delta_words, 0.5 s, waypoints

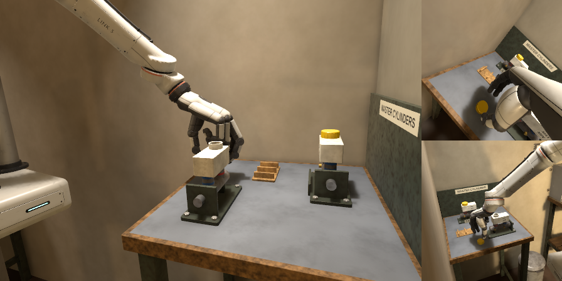R -1 209 719, 0 100 0, 99 -1 -10, 61, tips 22 25 176, 34 108 178, 9 108 178, -14 57 94, -31 56 85. Base. Camera 277, -1 22 98, 100 6 0

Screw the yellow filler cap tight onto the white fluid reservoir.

R right 1 down 8 near 1 tipaway 0 open 1t500499501m500500500r500500500l501500499 B500500500
